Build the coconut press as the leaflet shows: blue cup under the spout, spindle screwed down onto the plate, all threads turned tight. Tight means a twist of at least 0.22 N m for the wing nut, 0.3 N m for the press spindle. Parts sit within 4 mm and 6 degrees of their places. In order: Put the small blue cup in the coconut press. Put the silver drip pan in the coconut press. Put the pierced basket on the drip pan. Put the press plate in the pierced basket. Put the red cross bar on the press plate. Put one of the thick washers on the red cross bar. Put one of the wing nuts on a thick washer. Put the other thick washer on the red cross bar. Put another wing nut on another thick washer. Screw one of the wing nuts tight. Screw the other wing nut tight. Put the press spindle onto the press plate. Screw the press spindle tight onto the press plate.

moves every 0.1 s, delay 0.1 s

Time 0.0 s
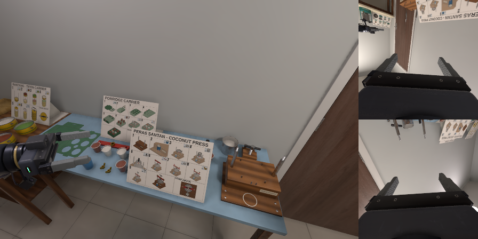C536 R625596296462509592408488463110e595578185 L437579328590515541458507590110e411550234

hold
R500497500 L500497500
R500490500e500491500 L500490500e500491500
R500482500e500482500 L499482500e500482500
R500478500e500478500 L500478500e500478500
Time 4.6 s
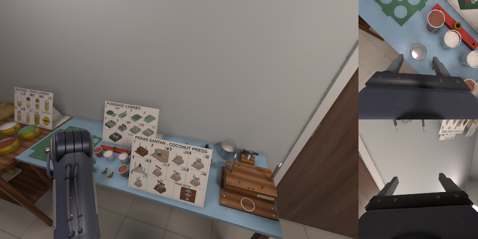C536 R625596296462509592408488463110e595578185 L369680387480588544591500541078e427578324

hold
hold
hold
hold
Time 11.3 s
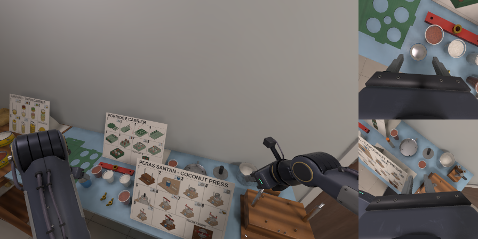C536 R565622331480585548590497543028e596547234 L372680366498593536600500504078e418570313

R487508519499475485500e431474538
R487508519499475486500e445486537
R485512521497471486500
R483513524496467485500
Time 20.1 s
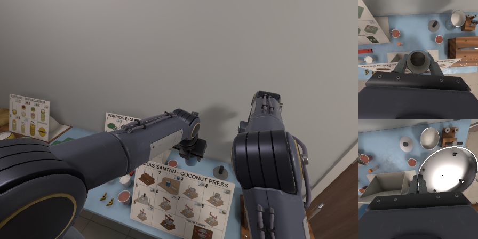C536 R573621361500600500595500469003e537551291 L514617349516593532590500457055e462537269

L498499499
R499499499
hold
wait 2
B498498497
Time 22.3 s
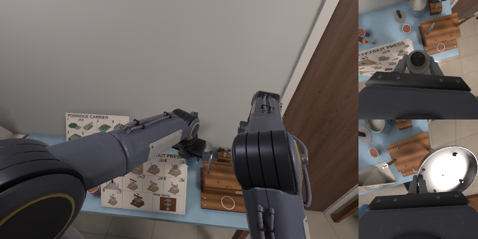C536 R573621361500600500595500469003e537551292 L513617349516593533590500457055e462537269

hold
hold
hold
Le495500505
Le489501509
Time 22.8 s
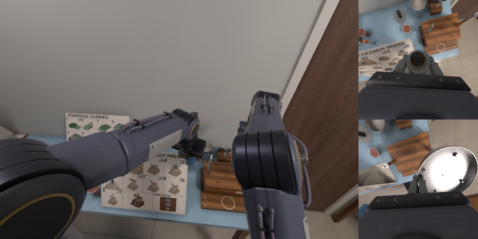C536 R573621361500600500595500469003e537551291 L513617349516593532590500457055e462537268

Le487501511
Le487501511
Le488502510
Le489502510
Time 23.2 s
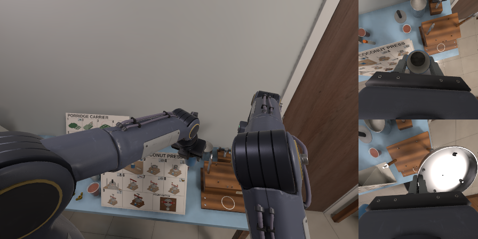C536 R573621361500600500595500469003e537551291 L513617349516593532590500457055e457537272

L503504496
L508511492
L516522486
L523532480
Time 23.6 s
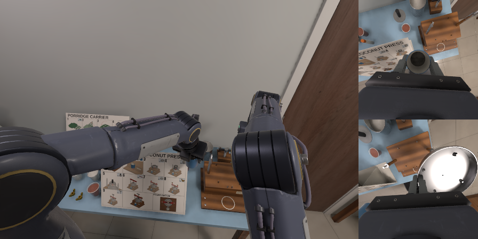C536 R573621361500600500595500469003e537551291 L515619348516593532590500457055e455537275

L529541478
L534547478
L536551482
L537550487
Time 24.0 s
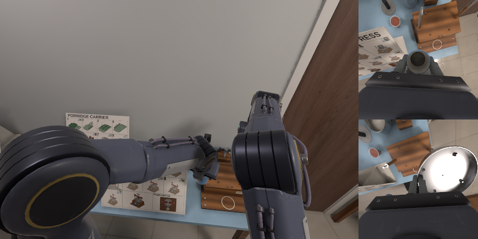C536 R573621361500600500595500469003e537551291 L525634341515593533590500457055e469539277

L538551493
L538551498
L540551504
L540550510
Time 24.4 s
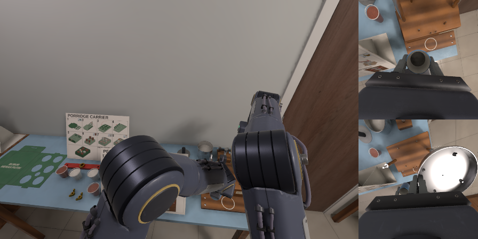C536 R573621361500600500595500469003e537551291 L543659336515593532590500457055e491549282

L536546514
L532541516
L524529513
L516519509
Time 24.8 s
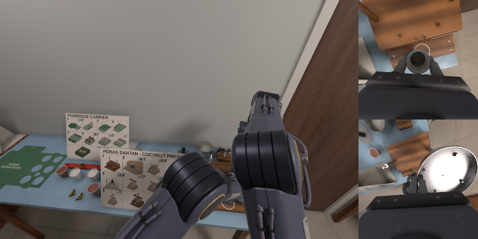C536 R573621361500600500595500469003e536551291 L559679342515593532590500457055e509566289

L508508505
hold
hold
hold
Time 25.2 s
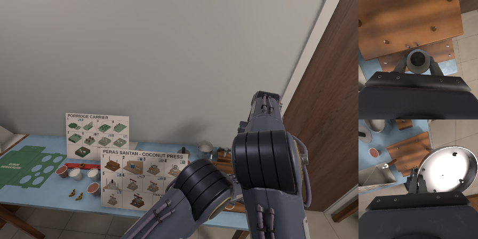C536 R573621361500600500595500469003e537551291 L563685344515593533590500457055e513573291

hold
L498507500
L498514500
L499515500
L499510499
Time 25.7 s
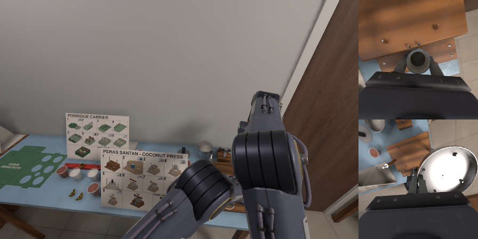C536 R573621361500600500595500469003e537551291 L563688345515593532590500457055e514575292

L499505499
L499501499
L499500499500501500500
hold
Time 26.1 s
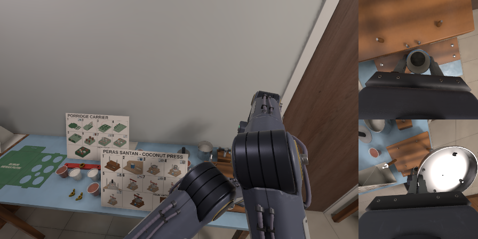C536 R573621361500600500595500469003e537551291 L563691345515593533590500457055e516577292

hold
L499500499500500500518
hold
hold
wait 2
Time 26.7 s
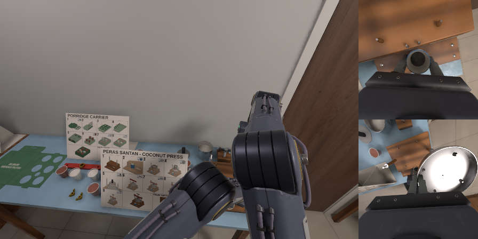C536 R573621361500600500595500469003e537551291 L563691345516593533590500456058e516577292

hold
L499497499
L498491497
L496483494e491487498
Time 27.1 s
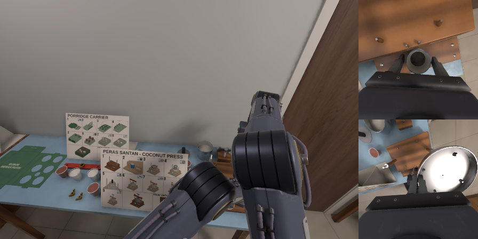C536 R573621361500600500595500469003e537551291 L563692345516593532590500456073e515576292

L495476491e487481498
L494473489e485479496
L491473485499500499500
L485476481498500498500
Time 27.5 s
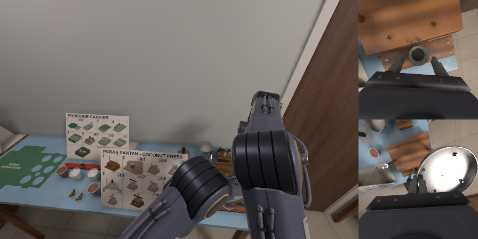C536 R573621361500600500595500469003e537551291 L562684342516593533590500456073e511569291

L479473474498501496500
L473468467497501494500
L470465463496501494500
L469465461495502494500
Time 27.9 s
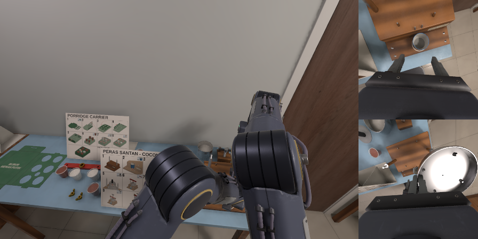C536 R573621361500600500595500469003e537551291 L553670331522593529589493456073e499555285

L471469465495502494500
L474474470496501495500
L481481478497500497500
L489488486498500498500
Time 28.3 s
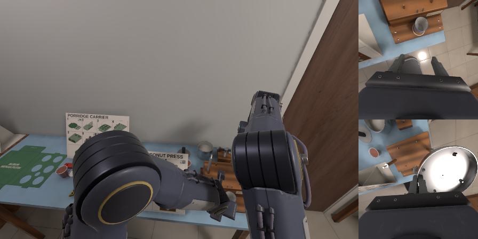C536 R573621361500600500595500469003e537551292 L541657316531592523587483454073e479543279

L495494493
L498498497
hold
hold
hold
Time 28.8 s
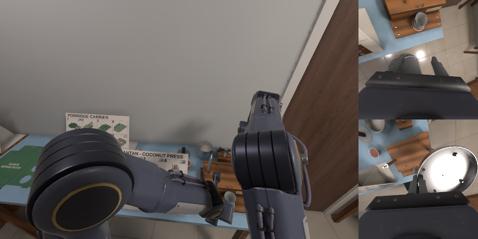C536 R573621361500600500595500469003e537551292 L538654313532592521587480454073e473540277

B501500500
B508503500
B521509500
B536514500
B546518500
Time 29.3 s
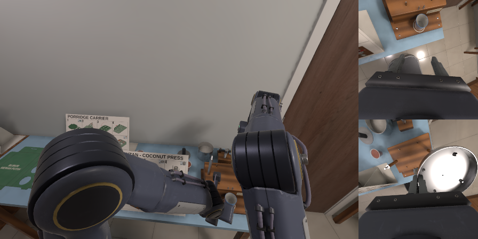C536 R573621361500600501595501469003e536551294 L538654313532592522587481454073e473541279

B549519500
B547519500
B539515500
B528511500
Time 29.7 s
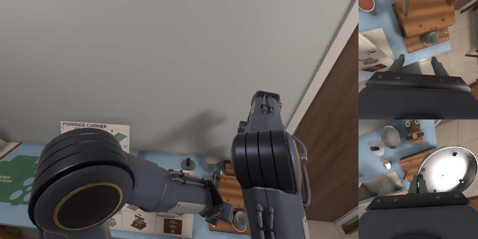C536 R573621361500600500595500469003e537551291 L538654312532592521587480455073e474540276

B513505500
hold
hold
hold
